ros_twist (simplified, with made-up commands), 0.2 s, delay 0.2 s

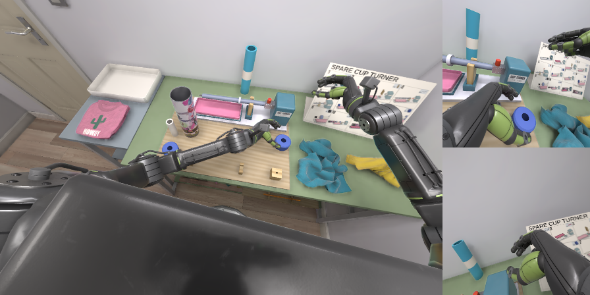R 616 -211 991, 44 71 -55, 89 -41 19, 29, tips 15 25 125, 24 68 126, 6 69 125, -10 41 66, -21 39 59. L 487 -120 837, 12 -82 -56, -99 -14 0, 80, tips 15 1 124, 24 -94 125, 6 -94 125, -10 -40 66, -21 -39 60. Base. Head 14 62. Camera 86 14 1399, 46 12 -88, 25 -97 0

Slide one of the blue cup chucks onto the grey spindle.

right_twist: {linear: {x: 0.000, y: 0.000, z: 0.000}, angular: {x: 0.00, y: 0.00, z: 0.00}}
right_gripper: {position: 0.029}
right_thumb: {thumb_x: 0.000, thumb_y: 0.000, thumb_z: 0.000}
right_index: {index_x: 0.000, index_y: 0.000, index_z: 0.000}
right_middle: {middle_x: 0.000, middle_y: 0.000, middle_z: 0.000}
right_ring: {ring_x: 0.000, ring_y: 0.000, ring_z: 0.000}
right_little: {little_x: 0.000, little_y: 0.000, little_z: 0.000}
left_twist: {linear: {x: 0.011, y: -0.048, z: -0.061}, angular: {x: 0.00, y: 0.00, z: 0.00}}
left_gripper: {position: 0.080}
left_thumb: {thumb_x: 0.000, thumb_y: 0.000, thumb_z: 0.000}
left_index: {index_x: 0.000, index_y: 0.000, index_z: 0.000}
left_middle: {middle_x: 0.000, middle_y: 0.000, middle_z: 0.000}
left_ring: {ring_x: 0.000, ring_y: 0.000, ring_z: 0.000}
left_little: {little_x: 0.000, little_y: 0.000, little_z: 0.000}
cmd_vel: {linear: {x: 0.000, y: 0.000}, angular: {z: 0.00}}
head: {pan: 0.00, tilt: 0.00}
